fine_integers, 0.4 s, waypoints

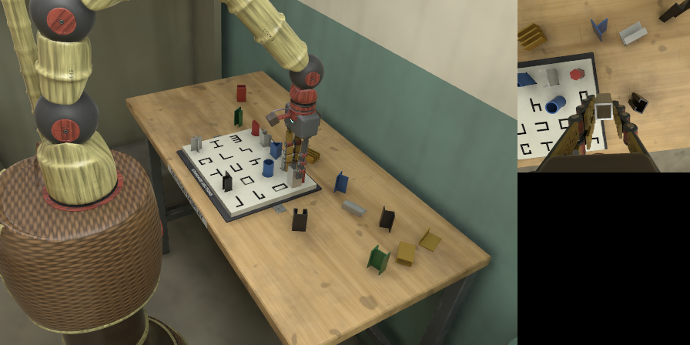R 567 -67 131, 0 -1 -100, 4 -100 1, 29. Base. Camera 70 -939 876, 32 72 -61, 93 -37 4
56658,-6690,13113,31334,613,46,2909,0,0,0

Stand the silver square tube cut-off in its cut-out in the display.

48512,3537,11835,31329,1840,-34,1965,-3,1,0
